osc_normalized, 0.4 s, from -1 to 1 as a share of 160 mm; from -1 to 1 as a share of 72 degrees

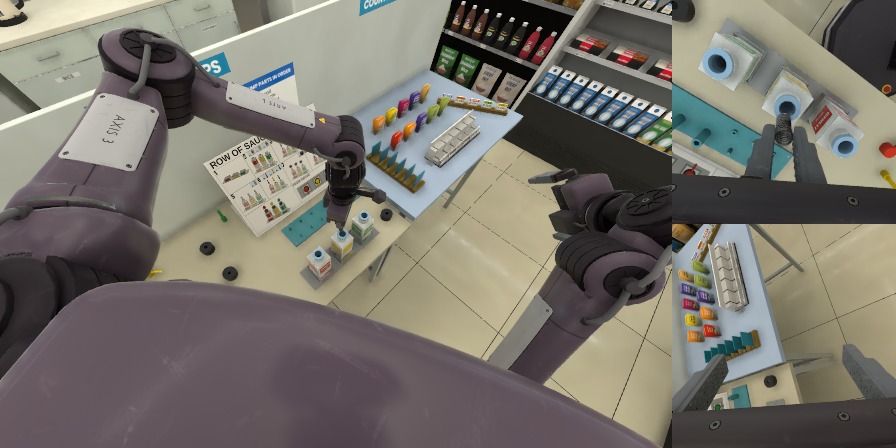R 494 -290 1191, 64 0 -77, -58 -65 -49, 110. L 458 115 988, 0 1 -100, -100 -1 0, 17. Base. Camera 119 20 1581, 47 16 -87, 31 -95 0

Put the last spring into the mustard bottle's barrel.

[0.000, 0.000, 0.000, 0.000, 0.000, 0.000, -1.00, -0.021, -0.040, -0.018, -0.002, 0.003, -0.024, 0.77, 0.000, 0.000, 0.000]
